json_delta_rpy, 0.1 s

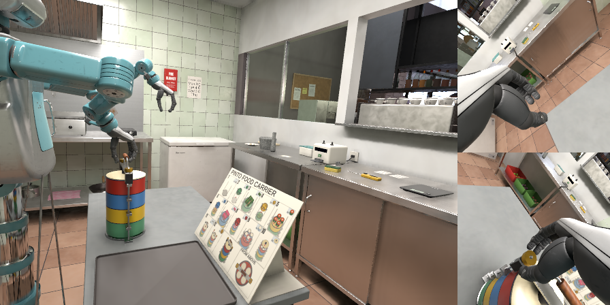R 378 24 1053, 0 -1 -100, 94 33 0, 34, tips 15 22 124, 24 71 125, 6 72 125. L 598 250 1257, 0 0 -100, -100 0 0, 28, tips 15 -25 125, 21 -68 126, 4 -69 125. Base. Camera 273 -1104 1279, 45 88 -16, 89 -45 6

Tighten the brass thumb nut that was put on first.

{"right": {"position": {"x": 0.1, "y": -0.5, "z": 0.4}, "rotation": {"roll": 0.4, "pitch": -0.1, "yaw": 0.8}, "grip": 0.29, "thumb": {"thumb_x": 0.0, "thumb_y": -6.0, "thumb_z": 1.2}, "index": {"index_x": 1.0, "index_y": 3.8, "index_z": 1.3}, "middle": {"middle_x": 0.0, "middle_y": 1.5, "middle_z": 1.3}}, "left": {"grip": 0.30}}
